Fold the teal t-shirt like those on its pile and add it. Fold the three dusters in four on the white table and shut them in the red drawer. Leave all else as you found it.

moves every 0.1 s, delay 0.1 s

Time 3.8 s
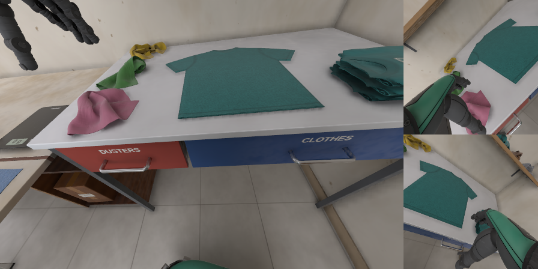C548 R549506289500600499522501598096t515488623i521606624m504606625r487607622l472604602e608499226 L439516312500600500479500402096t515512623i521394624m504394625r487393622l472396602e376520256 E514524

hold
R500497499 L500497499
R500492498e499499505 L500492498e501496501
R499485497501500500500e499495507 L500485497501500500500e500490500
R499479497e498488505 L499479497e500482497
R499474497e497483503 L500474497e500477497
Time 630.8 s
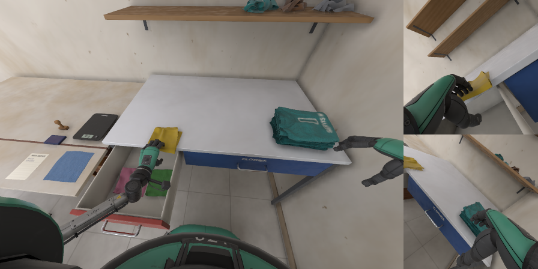C550 R606592293491598515477483596088t515495625i521599625m504598625r487599622l472599605e613538180 L449640336506576565492565424057t515490625i521418625m504417625r487417622l473416609e390587229 E506546

L500499502t500499500i500501500m500501500r500503500l500503500
L500499503t500496499i500504500m500503500r500504500l500503500
L500498503t500499500i500502500m500502500r500502500l500502500
L500498504t500496500i500505500m500505500r500504500l500503500
L500498504t500496500i500505500m500505500
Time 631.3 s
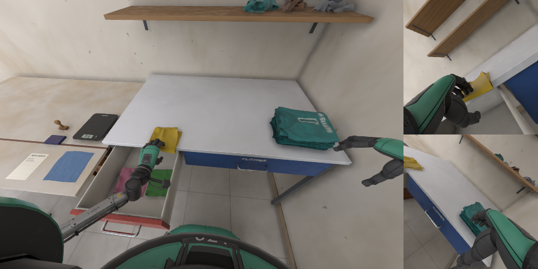C550 R606592293491598516477483596088t515495625i521599625m504598625r487599622l472599605e613538180 L449639337506576564492564424049t515484624i521421625m504419625r487423622l473422609e390587229 E506546

L501498504m500505500r500505500l499505500
L501498503t500496500i500504500m500505500
L500498502t500496500i500504500m500505500r500505500l500505500
L500498502t500496500i500504500m500505500
L500498502t500496500i500504500m500505500r500505500l500505500
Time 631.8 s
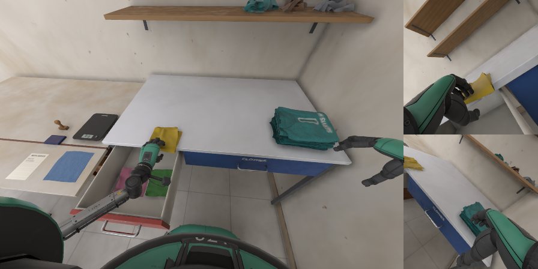C550 R606592293491598515477483596088t515495625i521599625m504598625r487599622l472599605e613538180 L449638338506576564492564424037t515479624i521427625m504426625r487429622l472428609e390587230 E506546

L500498502t500496500i500504500m500505500l500503500
L500498502t500496500i500504500m500505500r500504500l500504500
L500498502t500496500i500504500m500505500
L500497501t500496500i500504500m500506500r500504500l500504500
L500497500t500496500i500504500m500506500
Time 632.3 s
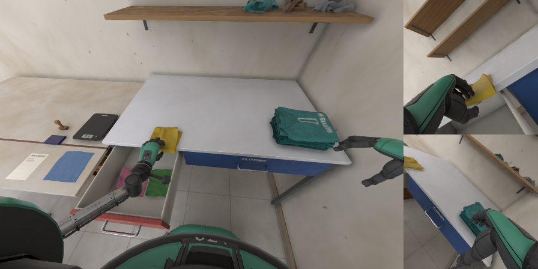C550 R606592293491598515477483596088t515495625i521599625m504598625r487599622l472599605e613538180 L449637339506576564492564424025t515473624i521433625m504432626r487435622l473433609e390587231 E506546

L500497500t500496500i500504500m500506499r500504500l500504500
L500497501t500496500i500504500m500505499
L500496501t500496500i500504500m500505499r500504500l500503500
L500496500t500496500i500504500m500504500
L500496499t500496499i500502500m500501500r500504500l500504500
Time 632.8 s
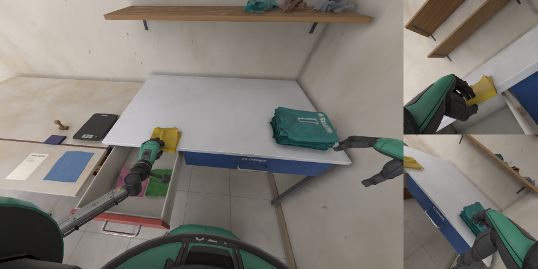C550 R606592293491598515477483596088t515495625i521599625m504598625r487599622l472599605e613538180 L450635339506577564492564424013t515467624i521439625m504440625r487440622l473438609e389587231 E506546

L500496499t500492498i500504499m500502500r500504500l500505500
L500496500t501489496i500505498m500503499r500504500l500505500
L499497500
L499498500i500504499
hold
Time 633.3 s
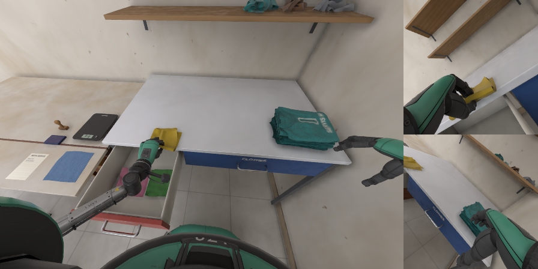C550 R606592293491598515477483596088t515495625i521599625m504598625r487599622l472599605e613538180 L449633339506576564492564424002t516459623i521443624m504443625r487446622l473444609e389586231 E506546

hold
Lr500501500
Lm500503499
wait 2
L499493498497500500500
L497486497495500500500
L496480496494500501500
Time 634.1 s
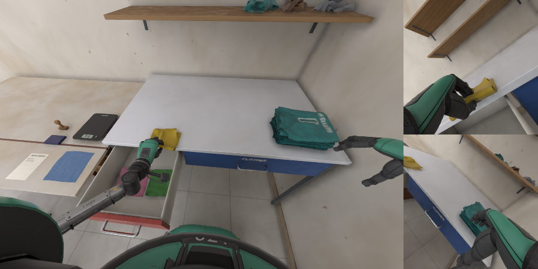C550 R606592293491598515477483596088t515495625i521599625m504598625r487599622l472599605e613538180 L449632339506578562492563422001t516460622i521443625m504444625r487447622l473445609e388585231 E506546

L495479495494500501500e481475511
L494476494492500500500
L493474494490500499500
L493474493490501498500
L493476492490501498500
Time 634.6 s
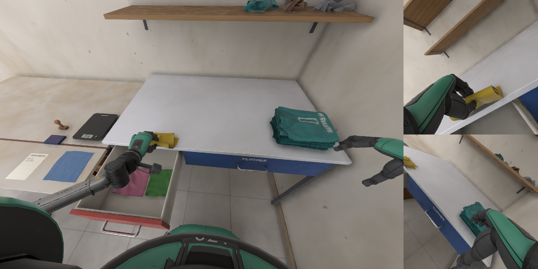C550 R606592293491598515477483596088t515495625i521599625m504598625r487599622l472599605e613538180 L446620335507586551492552415001t516460622i521443625m504444625r487447622l473445609e378571237 E506546

L492480491491501499500
L492484490493502500500
L492489489494503500500
L494493489493503500500l500501500e499429532
L495500490493502500500
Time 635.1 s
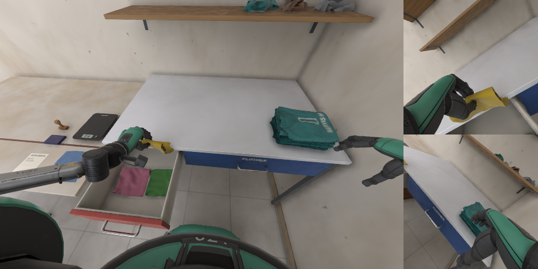C550 R606592293491598516477483596088t515495625i521599625m504598625r487599622l472599605e613538180 L443612330510591539490540409001t516460622i521443625m504444625r487447622l473445609e371544246 E506546

L495508490493502501500
L496517491492501501500
L497521493492502501500e499511498
L498522495494501501500t500493498
L499521497496501501500
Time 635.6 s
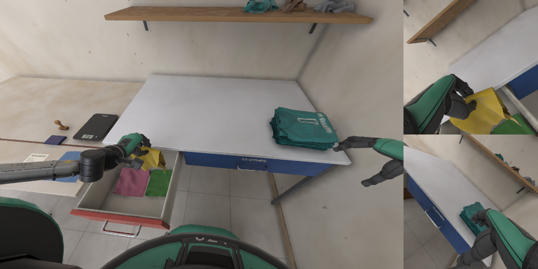C550 R606592293491598515477483596088t515495625i521599625m504598625r487599622l472599605e613538180 L441619325509596527486528405001t516460622i521443625m504444625r487447622l473446609e372533252 E506546

L499521498496501501500
L499522499497501500500r500501500
L501523500497502500500i500505499
L502522500497501500500
L502515500
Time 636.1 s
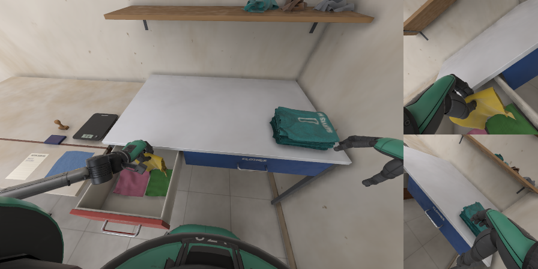C550 R606592293491598516477483596088t515495625i521599625m504598625r487599622l472599605e613538180 L441630324509597521484522404001t516460623i521443625m504444625r487448622l473446609e372554241 E506546

L501506500m501503499l500501500
Lt500492498
hold
Li499505498m500503499r500501500
Lt500492497
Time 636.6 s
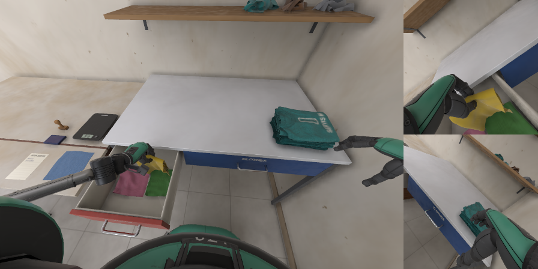C550 R606592293491598515477483596088t515495625i521599625m504598625r487599622l472599605e613538180 L441633324509598520485521403001t516459623i521443625m504444625r487448622l473446609e373559239 E506546

Li499506498m500504499l500501500
hold
hold
Lt500491497
hold
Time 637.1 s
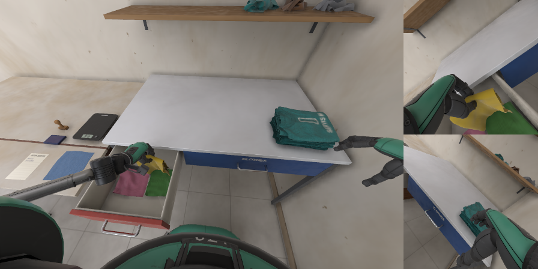C550 R606592293491598515477483596088t515495625i521599625m504598625r487599622l472599605e613538180 L441633324509598520485521403001t516460623i521444625m504444625r487449622l473447609e373559239 E506546

hold
Lr500501500
hold
hold
hold
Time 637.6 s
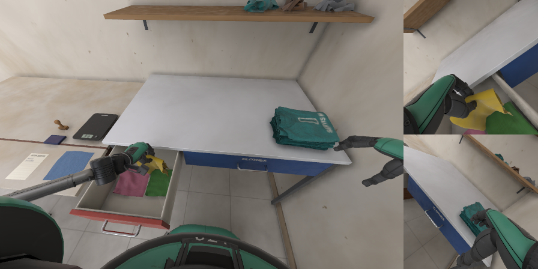C550 R606592293491598515477483596088t515495625i521599625m504598625r487599622l472599605e613538180 L441633324509598520485521403001t516460623i521444625m504444626r487450622l473447609e373559239 E506546

hold
hold
hold
hold
hold
